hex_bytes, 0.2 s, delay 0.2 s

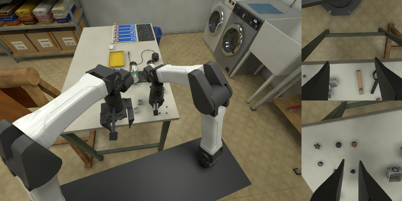R 28 625 402, 1 99 14, -99 0 13, 24. L -129 509 224, -4 100 -3, -98 -5 -21, 75. Camera 677, 0 81 58, 100 0 0

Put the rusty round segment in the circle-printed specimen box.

81E80B83C7FD7F77F9AD0800800800800800800000
